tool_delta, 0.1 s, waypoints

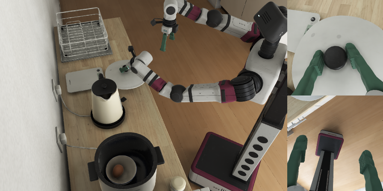R 133 873 1167, 0 100 0, 49 0 87, 100. L -93 1015 1129, -49 72 50, 71 0 70, 41. Camera 1126, 0 74 67, 100 -1 0

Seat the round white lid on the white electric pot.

R499500499500500500500 L537497428503500498491
